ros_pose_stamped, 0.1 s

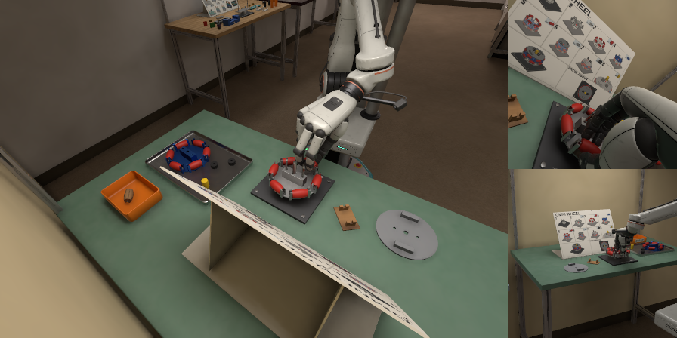R 564 89 75, 22 -15 -96, 89 -37 26, 18, tips 21 47 176, 34 85 178, 9 87 177, -14 60 79, -31 59 72. Camera 1068 231 555, -59 -40 -71, -52 85 -5
pose: {position: {x: 0.5636, y: 0.0895, z: 0.0748}, orientation: {x: 0.827, y: 0.546, z: 0.051, w: 0.125}}
gripper: {position: 0.0178}
thumb: {thumb_x: 0.0211, thumb_y: 0.0468, thumb_z: 0.1764}
index: {index_x: 0.0341, index_y: 0.0851, index_z: 0.1776}
middle: {middle_x: 0.0089, middle_y: 0.0866, middle_z: 0.1772}
ring: {ring_x: -0.0141, ring_y: 0.0601, ring_z: 0.0794}
little: {little_x: -0.0313, little_y: 0.0591, little_z: 0.0724}

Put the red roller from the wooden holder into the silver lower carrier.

pose: {position: {x: 0.5640, y: 0.0879, z: 0.0684}, orientation: {x: 0.827, y: 0.546, z: 0.050, w: 0.125}}
gripper: {position: 0.0032}
thumb: {thumb_x: 0.0241, thumb_y: 0.0648, thumb_z: 0.1704}
index: {index_x: 0.0320, index_y: 0.0781, index_z: 0.1756}
middle: {middle_x: 0.0087, middle_y: 0.0794, middle_z: 0.1744}
ring: {ring_x: -0.0142, ring_y: 0.0605, ring_z: 0.0790}
little: {little_x: -0.0304, little_y: 0.0591, little_z: 0.0729}
